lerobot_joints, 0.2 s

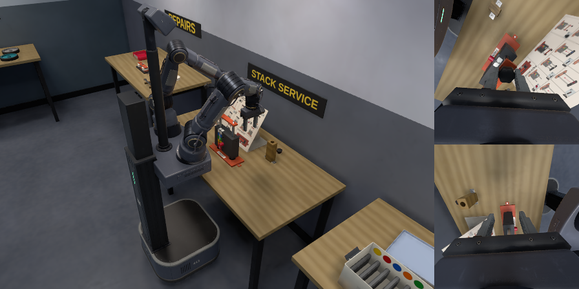R joints 31 17 45 113 -34 65 -60, 388 -211 1040, 0 1 -100, -100 -1 0, 54. L joints -73 44 -64 111 24 55 124, 385 73 1013, 0 0 -100, 83 55 0, 34. Torso joints 560. Base. Camera -499 -1262 1897, 44 68 -58, 84 -54 0
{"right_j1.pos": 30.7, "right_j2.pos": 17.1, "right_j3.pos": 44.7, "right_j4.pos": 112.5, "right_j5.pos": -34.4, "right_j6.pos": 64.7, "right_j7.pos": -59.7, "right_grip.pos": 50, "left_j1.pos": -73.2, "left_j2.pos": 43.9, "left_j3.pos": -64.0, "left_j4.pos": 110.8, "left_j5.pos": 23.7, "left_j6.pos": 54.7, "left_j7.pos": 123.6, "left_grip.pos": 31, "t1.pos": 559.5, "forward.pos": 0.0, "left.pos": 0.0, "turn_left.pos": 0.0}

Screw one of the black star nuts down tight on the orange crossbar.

{"right_j1.pos": 30.7, "right_j2.pos": 17.1, "right_j3.pos": 44.7, "right_j4.pos": 112.5, "right_j5.pos": -34.4, "right_j6.pos": 64.8, "right_j7.pos": -59.7, "right_grip.pos": 50, "left_j1.pos": -69.4, "left_j2.pos": 39.2, "left_j3.pos": -56.9, "left_j4.pos": 111.0, "left_j5.pos": 16.1, "left_j6.pos": 52.6, "left_j7.pos": 102.5, "left_grip.pos": 26, "t1.pos": 559.3, "forward.pos": 0.0, "left.pos": 0.0, "turn_left.pos": 0.0}
